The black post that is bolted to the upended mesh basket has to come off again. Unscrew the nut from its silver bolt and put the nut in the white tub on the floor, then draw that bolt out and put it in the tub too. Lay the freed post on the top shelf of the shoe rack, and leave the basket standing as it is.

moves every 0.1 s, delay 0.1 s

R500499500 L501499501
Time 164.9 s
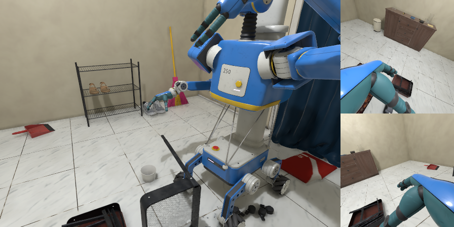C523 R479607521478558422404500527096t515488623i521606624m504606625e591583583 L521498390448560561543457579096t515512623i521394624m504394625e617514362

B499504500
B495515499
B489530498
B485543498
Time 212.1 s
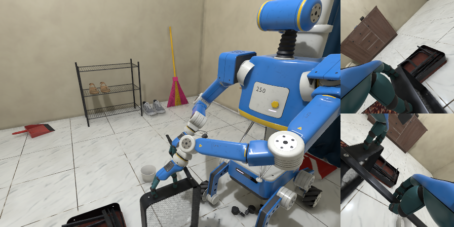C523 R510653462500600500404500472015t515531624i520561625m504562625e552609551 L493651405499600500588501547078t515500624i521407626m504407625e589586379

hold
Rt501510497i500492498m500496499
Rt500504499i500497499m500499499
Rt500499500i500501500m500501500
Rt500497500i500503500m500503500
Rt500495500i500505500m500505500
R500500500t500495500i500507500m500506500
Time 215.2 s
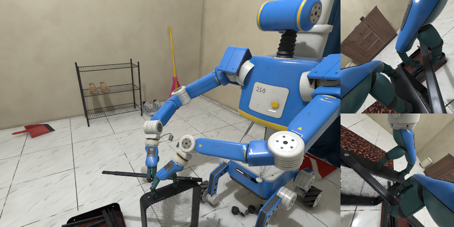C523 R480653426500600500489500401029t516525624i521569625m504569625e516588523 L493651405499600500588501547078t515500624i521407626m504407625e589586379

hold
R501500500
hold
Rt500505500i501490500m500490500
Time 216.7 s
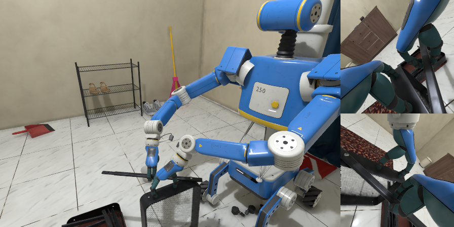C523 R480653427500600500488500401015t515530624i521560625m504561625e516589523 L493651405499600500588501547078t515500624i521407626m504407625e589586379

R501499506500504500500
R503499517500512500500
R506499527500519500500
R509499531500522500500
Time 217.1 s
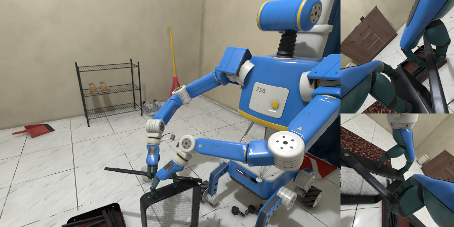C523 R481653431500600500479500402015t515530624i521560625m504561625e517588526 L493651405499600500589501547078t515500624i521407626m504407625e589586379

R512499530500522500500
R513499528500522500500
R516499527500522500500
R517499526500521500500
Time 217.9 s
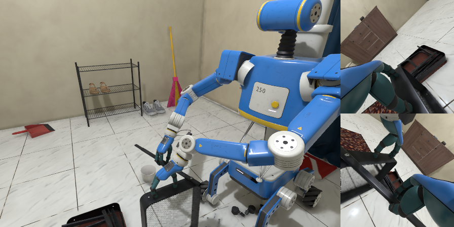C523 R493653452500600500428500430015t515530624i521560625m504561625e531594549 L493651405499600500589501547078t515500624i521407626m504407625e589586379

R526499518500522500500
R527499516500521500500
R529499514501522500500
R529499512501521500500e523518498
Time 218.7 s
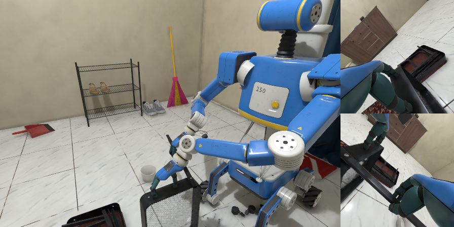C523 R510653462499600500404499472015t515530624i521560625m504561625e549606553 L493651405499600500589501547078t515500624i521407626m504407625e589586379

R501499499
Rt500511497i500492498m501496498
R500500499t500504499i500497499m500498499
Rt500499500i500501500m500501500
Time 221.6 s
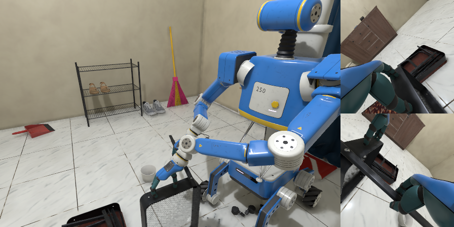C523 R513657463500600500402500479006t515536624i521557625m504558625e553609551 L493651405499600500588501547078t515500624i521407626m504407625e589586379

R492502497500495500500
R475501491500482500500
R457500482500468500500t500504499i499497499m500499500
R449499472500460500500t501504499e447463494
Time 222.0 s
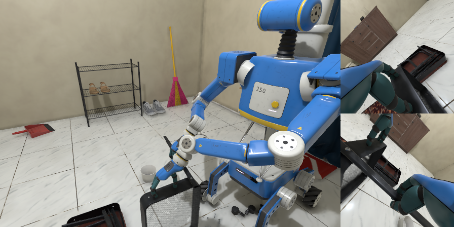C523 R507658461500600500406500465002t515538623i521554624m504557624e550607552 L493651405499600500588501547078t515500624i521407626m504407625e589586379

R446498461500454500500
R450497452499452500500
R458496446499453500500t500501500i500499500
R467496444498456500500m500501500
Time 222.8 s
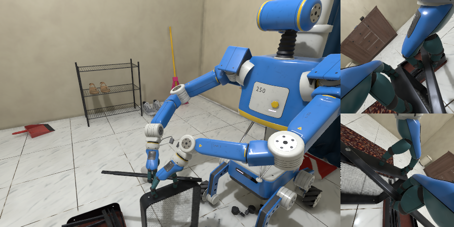C523 R480657425500600501491501400003t515538624i521554625m504557624e514586522 L493651405499600500588501547078t515500624i521407626m504407625e589586379

R501492505499503501500t499500500m500500501e497493509
R504494529500519501500e501490537
R510498543500529500500i499500500e511496552
R519499551500536499500t500499500e528514559
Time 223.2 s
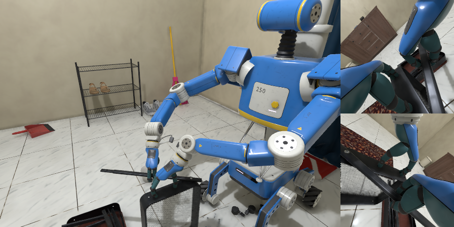C523 R480655429500600500482500402005t515536624i522555625m504557625e513584523 L493651405499600500588501547078t515500624i521407626m504407625e589586379

R526499554500541499500m500501500e540525558
R535499553500545500500t501500500e548530552
R543499551500548500500
R552499543500548500500
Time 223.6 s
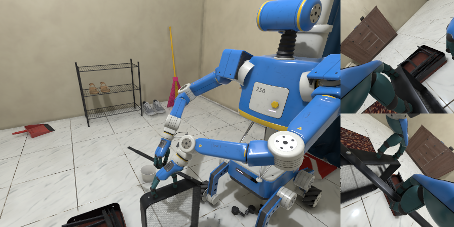C523 R491655450500600500433500425007t515535624i521556625m504558625e526591545 L493651405499600500588501547078t515500624i521407626m504407625e589586379

R556499536500547500500
R552499524501541500500
R543500515501532500500
R522504505
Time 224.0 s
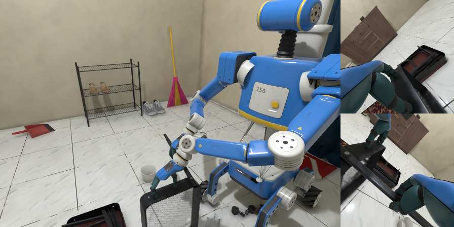C523 R511655462500600499403500475008t515534625i521557625m504558625e547605553 L493651405499600500588501547078t515500624i521407626m504407625e589586379

R501509499501500500500
R477508493501484500500
R462503487501472500500e463472505
R450500476501462500500i500502500e450463498
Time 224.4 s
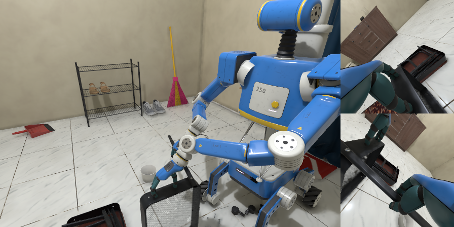C523 R510658462500600499404499471007t515535625i521556625m504558625e550607552 L493651405499600500588501547078t515500624i521407626m504407625e589586379

R446499466500456499500
R448498456500453499500t500502500
R454497449499452499500
R463497445499455500500
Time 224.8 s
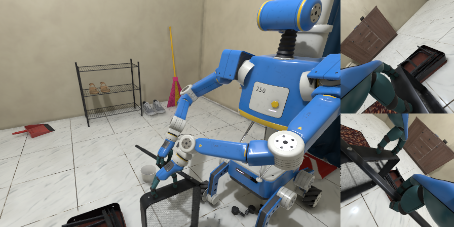C523 R490658448500600501436501423007t515535625i521558625m504558625e530593547 L493651405499600500588501547078t515500624i521407626m504407625e589586379

R472496447499460500500
R482497449499464500500
R489497453499468500500t499500500
R496496468499478500500
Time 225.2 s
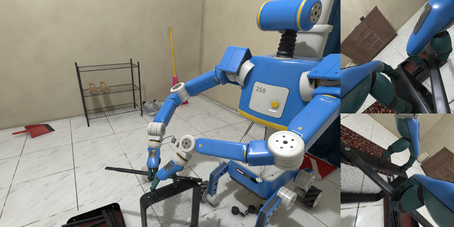C523 R480657428500600501484501401006t515536625i521558625m504558625e514584526 L493651405499600500588501547078t515500624i521407626m504407625e589586379

R499492488499492500500
R501492513500508501500
R504495533500522501500
R513499546500532500500e517503556
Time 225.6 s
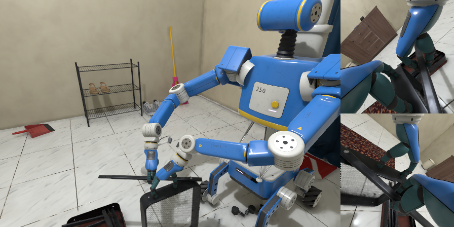C523 R480655428500600501485501401007t515536625i521559625m504558625e513583524 L493651405499600500588501547078t515500624i521407626m504407625e589586379

R521500552499538499500t501500500e534522561
R529499554500542499500t501500499i500498500e547533557
R537499554500546500500e554535550
R546499549500548501500
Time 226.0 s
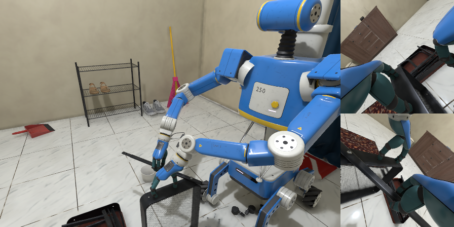C523 R489655446501600500442501419008t515535625i521559626m504558625e523590542 L493651405499600500588501547078t515500624i521407626m504407625e589586379

R554499541500548501500
R555498531501545500500t500502500
R550499521501538500500i501498499
R539499512501528500500t500503500
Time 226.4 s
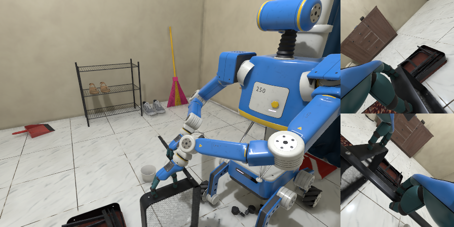C523 R508655461500600499406500467009t515534624i521558626m504558625e545603553 L493651405499600500588501547078t515500624i521407626m504407625e589586379

R522500505501515500500
R508500501501506499500t500503499
R501500499t500503499i499498499e497500498
Rt500503499
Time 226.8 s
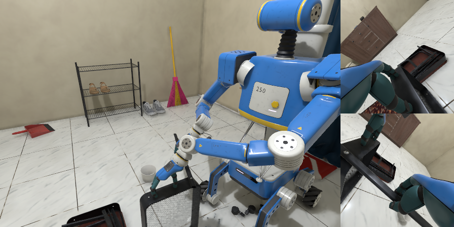C523 R516655464500600499401500486008t515535625i522558625m504558625e555611551 L493651405499600500588501547078t515500624i521407626m504407625e589586379

hold
hold
R497504499500497500500
R491508498500493500500i500497500
R478508494500484500500t500503500
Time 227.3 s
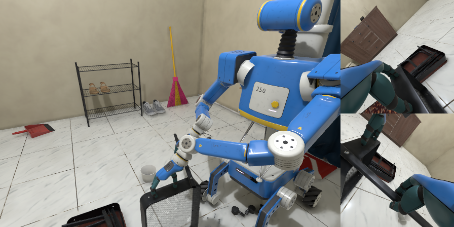C523 R516656463500600500401500485007t515535624i521558625m504558625e554610550 L493651405499600500588501547078t515500624i521407626m504407625e589586379

R464503488500474500500
R452500479500464500500i500501500
R447498470500459500500i500502500e446462492
R460497475499469500500
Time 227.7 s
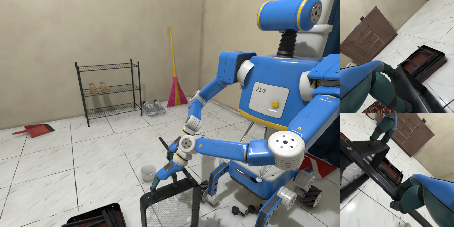C523 R504658459500600501411501455004t515537625i521556625m504558625e543603552 L493651405499600500588501547078t515500624i521407626m504407625e589586379

R480496487
R496499497499496500500t500499500
R500499500
Rt500498500
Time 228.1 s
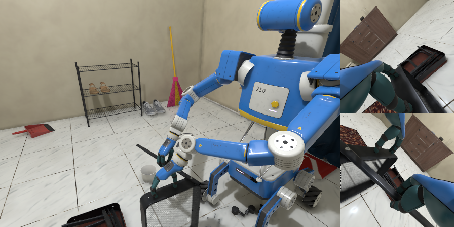C523 R493658453500600500426500432005t515538624i521558625m504558625e533595549 L493651405499600500589501547078t515500624i521407626m504407625e589586379

hold
R499499498500499500500
R488500482500485500500
R472500462500467499500
R465498448500458500500
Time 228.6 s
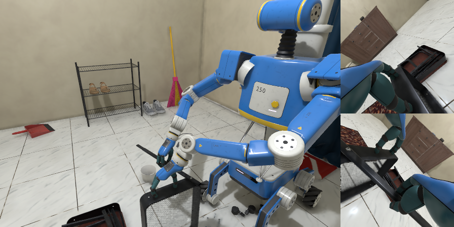C523 R491658449500600500435500424008t515535625i521558625m504558625e526592544 L493651405499600500588501547078t515500624i521407626m504407625e589586379

R470497443500457500500
R480497446499461500500
R487496451499466500500t500501500
R495495468499478501500
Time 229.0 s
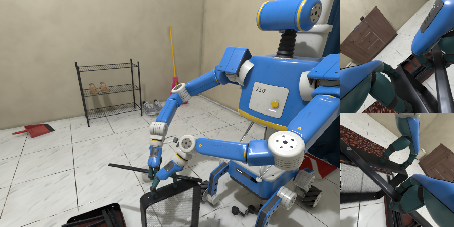C523 R481658430501600500479501402008t515535625i521558625m504558625e515585526 L493651405499600500588501547078t515500624i521407626m504407625e589586379

R500492488499492501500
R502492514500508500500
R505495533501522500500
R512499546501532500500e513498554
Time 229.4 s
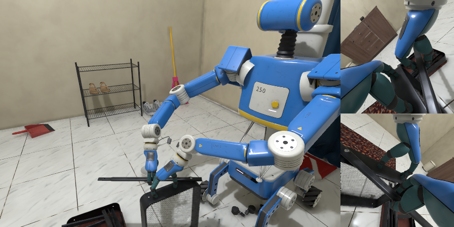C523 R480655424500600500493500400008t515535625i521558625m504558625e513585520 L493651405499600500589501547078t515500624i521407626m504407625e589586379

R521500551500537500500t500501499e529514559
R528499552499540500500e540525556
R537499552500545500500e548529550
R545499549500547500500e552532539
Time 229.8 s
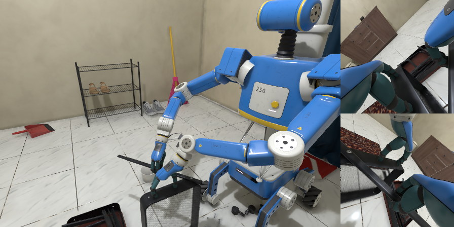C523 R487656443500600500449500414008t515535624i521559625m504558625e522588541 L493651405499600500588501547078t515500624i521407626m504407625e589586379

R553499542500548500500t500502500i500498500e554537525
R555499533500546500500e552539510
R551499521500540500500
R539501512501529500500i499497499
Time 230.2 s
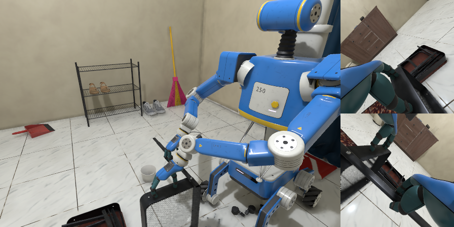C523 R506655460500600499409500460008t515535625i521559626m504558625e543601553 L493651405499600500588501547078t515500624i521407626m504407625e589586379

R518507504501512500500t501503499
R495510498502496500500
R474508492501481500500
R459503484501470499500i500499500
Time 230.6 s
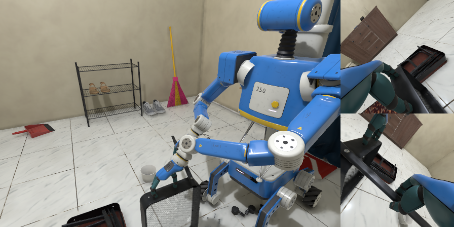C523 R514657463500600499402499480007t515536624i521557625m504558625e551608552 L493651405499600500588501547078t515500624i521407626m504407625e589586379

R449500474500461499500t500502500i501501500e450463496
R446498464500456499500
R449497455499453500500t500501500
R454496448499452500500
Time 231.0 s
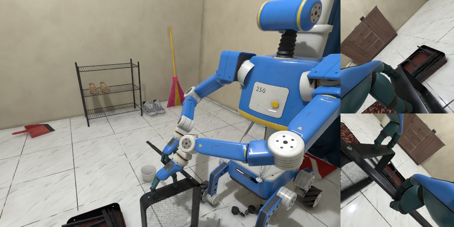C523 R494659452501600501427501432005t515537624i521557625m504558625e529592546 L493651405499600500588501547078t515500624i521407626m504407625e589586379

R465496445499455500500t500499500
R473496446499460500500
R483496450499465500500
R490496454499469500500t500499500
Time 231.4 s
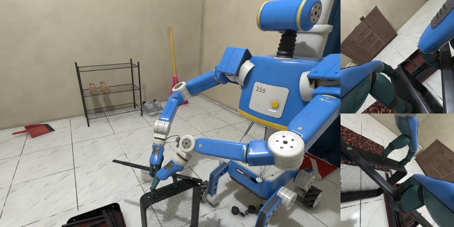C523 R482658434500600501470501405006t515537624i521557625m504558625e516584531 L493651405499600500588501547078t515500624i521407626m504407625e589586379

R497494471499481500500
R500492492499495500500
R502492519500512501500
R506496537500524500500
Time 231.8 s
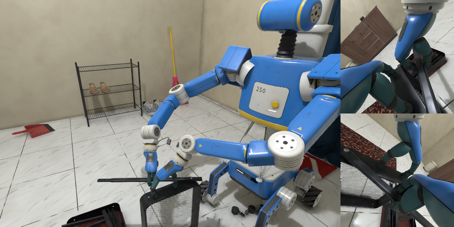C523 R480656423500600500497500400007t515536624i521558625m504558625e512584517 L493651405499600500589501547078t515500624i521407626m504407625e589586379

R514499547500533500500e519506556
R522500551500537499500e536525558
R529500552500541500500i499499500e547534555
R537499552500545500500t500502500
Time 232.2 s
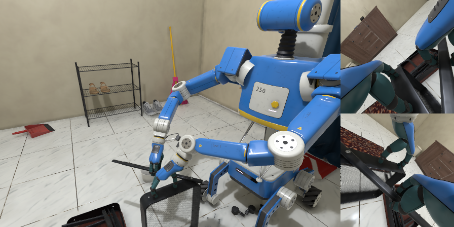C523 R484656439500600500459500409008t515535624i522558625m504558625e519586537 L493651405499600500588501547078t515500624i521407626m504407625e589586379

R547499548500548500500
R555499541500549500500
R555498531501545501500
R550499520501538500500
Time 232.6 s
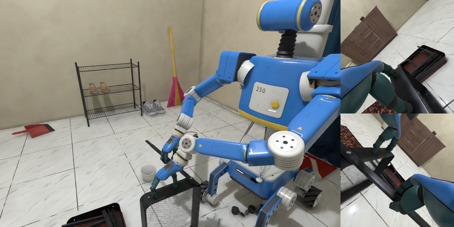C523 R501655458501600499414500449008t515535625i521559626m504558625e539599553 L493651405499600500588501547078t515500624i521407626m504407625e589586379

R535502511501526500500i500498499
R514509503501510500500t500503499i500497499
R491511497501494500500
R471507490501479500500e471479505
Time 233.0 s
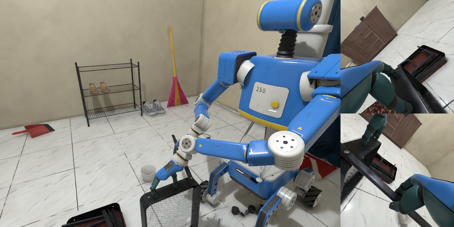C523 R515657463500600499401499483008t515535625i521558625m504558625e553609551 L493651405499600500588501547078t515500624i521407626m504407625e589586379

R457502482501468499500i501500500
R448499473501459499500
R453497472500462499500i500502501
R471496482499478500500
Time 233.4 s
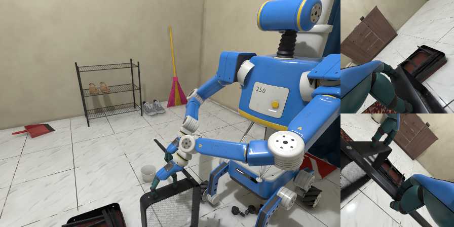C523 R501659457500600501415501448005t515537624i521557625m504558625e539599551 L493651405499600500588501547078t515500624i521407626m504407625e589586379

R490498493499492500500t500499500
hold
hold
R485500479500481500500
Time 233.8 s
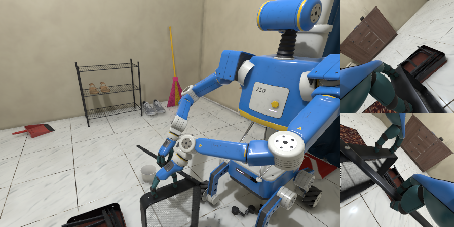C523 R493658453500600500426500432006t515537624i521558626m504558625e532594549 L493651405499600500589501547078t515500624i521407626m504407625e589586379

R470499457500463499500
R463496444499456500500
R472496445499459500500
R481496448499463501500
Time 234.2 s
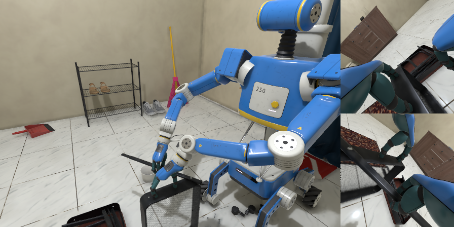C523 R485659440501600501456501410007t515536624i521558626m504558625e520588537 L493651405499600500588501547078t515500624i521407626m504407625e589586379

R489495453499468501500
R496494469499479500500e491497462
R499491490500493500500
R502492516501510500500
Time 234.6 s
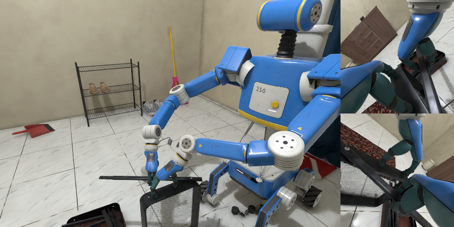C523 R480657423500600499496500400007t515536624i521558626m504558625e513585517 L493651405499600500588501547078t515500624i521407626m504407625e589586379

R505496535500523500500
R513499547500532500500i500498499e517503557
R521500551500537500500t500500501e531519559
R529499553500542500500e542528557
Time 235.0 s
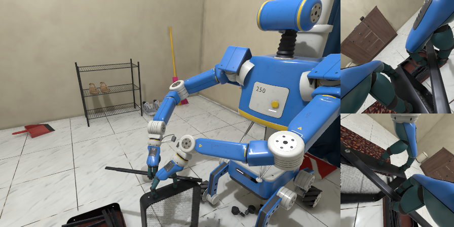C523 R481656433500600500473500404008t515535624i521559626m504558625e514582530 L493651405499600500588501547078t515500624i521407626m504407625e589586379

R537499552500546500500
R546499549500548500500t501502499
R554499541500548500500i500498499
R556499532500545500500t501503499
